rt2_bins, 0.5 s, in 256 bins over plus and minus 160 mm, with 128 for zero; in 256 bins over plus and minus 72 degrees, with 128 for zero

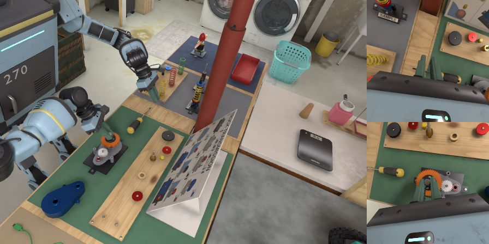R 429 7 98, 51 20 -84, 37 -93 0, 14. L 491 285 116, 51 2 -86, 6 -100 1, 12. Base. Camera 841 -521 884, -17 68 -71, 91 39 16

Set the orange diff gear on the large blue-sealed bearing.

0 127 128 122 128 128 128 255 128 128 128 128 128 128 226 128 128 128
